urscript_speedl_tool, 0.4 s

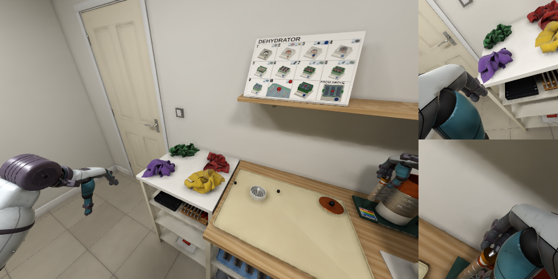R 821 465 477, 2 100 3, 48 -4 87, 36, tips 22 32 153, 36 88 155, 9 88 156. L -443 473 404, 0 100 0, -7 0 -100, 119, tips 21 14 152, 30 -130 154, 6 -130 154. Base. Camera 684, 0 47 88, 100 0 0

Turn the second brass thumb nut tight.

speedl(in_tool([-0.021, 0.030, 0.000, 0.00, 0.00, 0.00]), a=5) # right
rq_move(190) # right
set_thumb([0.000, 0.000, 0.000]) # right
set_index([0.000, 0.000, 0.000]) # right
set_middle([0.001, -0.002, -0.002]) # right
speedl(in_tool([0.000, 0.000, 0.000, 0.00, 0.00, 0.00]), a=5) # left
rq_move(0) # left
set_thumb([0.000, 0.000, 0.000]) # left
set_index([0.000, 0.000, 0.000]) # left
set_middle([0.000, 0.000, 0.000]) # left
set_base([0.000, 0.000, -0.004])
